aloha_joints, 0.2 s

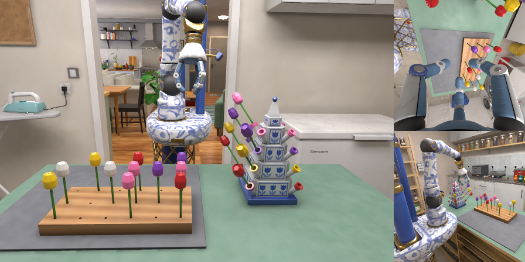R joints -30 -1 -12 109 -7 59 46, 454 98 351, 24 -3 -97, 88 -43 23, 42, tips 0 -29 147, 25 14 147, -25 15 147. Torso joints 584. Base. Camera 1293 88 452, -96 3 -28, 3 100 1
[-0.525, -0.013, -0.218, 1.902, -0.119, 1.038, 0.799, 0.29, 0.000, -0.029, 0.147, 0.025, 0.014, 0.147, -0.025, 0.015, 0.147, 0.584, 0.000, 0.000, 0.000]

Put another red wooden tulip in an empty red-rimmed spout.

[-0.477, 0.103, -0.255, 1.847, -0.156, 1.048, 0.661, 0.30, 0.000, -0.029, 0.147, 0.026, 0.015, 0.147, -0.026, 0.015, 0.147, 0.584, 0.000, 0.000, 0.000]
